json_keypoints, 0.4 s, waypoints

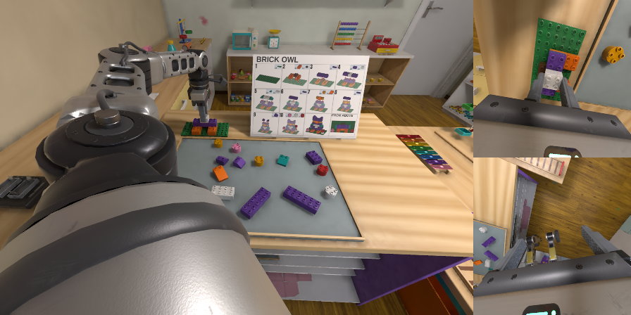R 495 -220 340, 0 0 -100, 0 -100 0, 110. L 297 709 65, 1 0 -100, -54 -84 0, 31. Base. Head 60 43. Camera 81 72 454, 36 63 -68, 87 -50 0
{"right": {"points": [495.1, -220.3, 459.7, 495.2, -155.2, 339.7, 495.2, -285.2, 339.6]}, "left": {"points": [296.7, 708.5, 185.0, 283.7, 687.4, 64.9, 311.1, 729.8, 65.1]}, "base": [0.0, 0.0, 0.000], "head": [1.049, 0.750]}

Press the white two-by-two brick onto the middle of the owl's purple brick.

{"right": {"points": [495.3, -220.0, 459.7, 495.3, -154.9, 339.8, 495.3, -284.9, 339.7]}, "left": {"points": [297.8, 708.8, 184.0, 280.0, 682.0, 64.1, 314.8, 735.2, 63.9]}, "head": [1.042, 0.749]}
